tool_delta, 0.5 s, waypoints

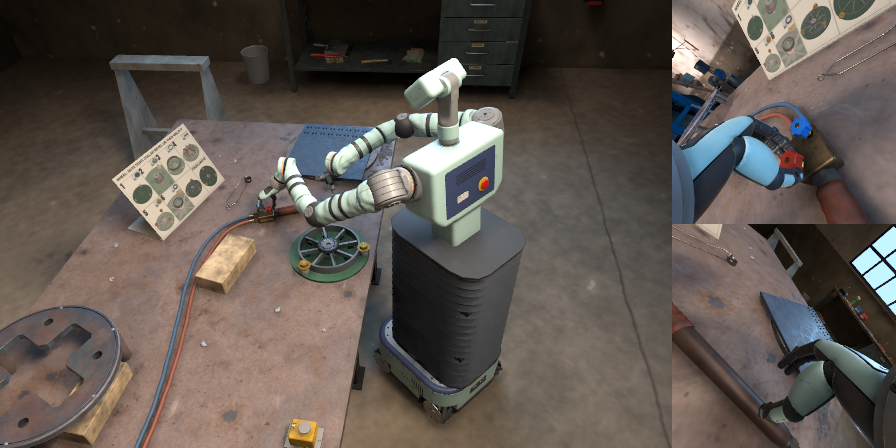R -106 1261 1630, 1 100 0, -24 0 97, 50, tips 12 8 104, 20 70 106, 5 71 105. L -357 1299 1557, 0 100 -1, 94 0 34, 20, tips 13 -21 105, 20 -54 106, 5 -54 106. Base. Camera 1361, -4 67 74, 100 7 0

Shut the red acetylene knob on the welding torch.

R501500500500500500501t500500500i500500500m500500500 L501499501500501557482t503467486i498516493m499514493 B501499500
